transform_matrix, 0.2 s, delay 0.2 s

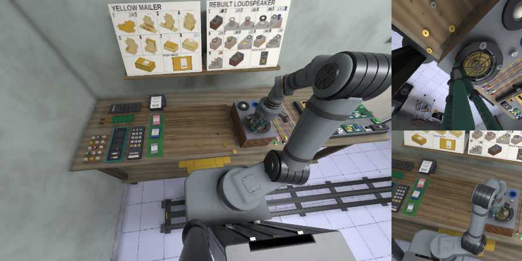R 375 -212 988, -1 0 -100, 100 -4 -1, 16. Base. Camera 8 162 1616, 52 -5 -85, -10 -100 0
matrix: 0.037 0.999 -0.007 0.375 0.999 -0.037 -0.001 -0.212 -0.001 -0.007 -1.000 0.988; gripper: 0.016
base: 0.000 0.000 0.000

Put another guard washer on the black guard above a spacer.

matrix: 0.037 0.999 -0.006 0.375 0.999 -0.037 -0.001 -0.212 -0.001 -0.006 -1.000 0.982; gripper: 0.010
